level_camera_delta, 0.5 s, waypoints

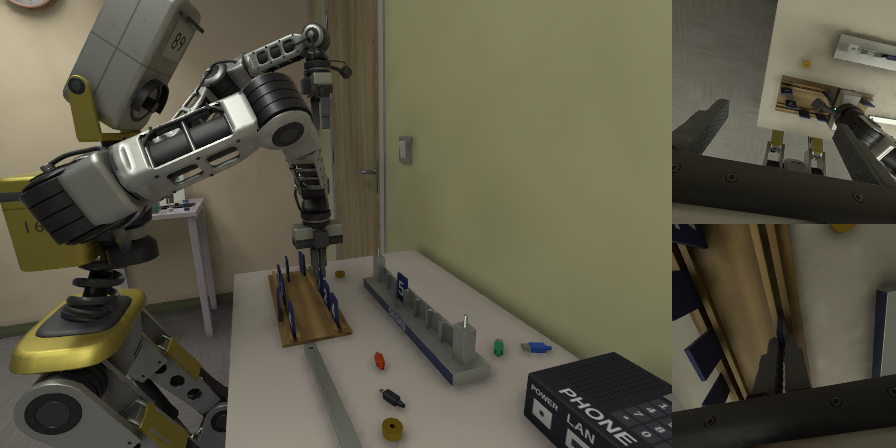R -54 324 768, 0 100 1, 95 0 30, 5. L -40 -19 955, 0 100 0, 25 0 -97, 110. Base. Camera 392, -1 26 97, 100 4 0

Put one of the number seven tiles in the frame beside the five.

R505456499500500500495
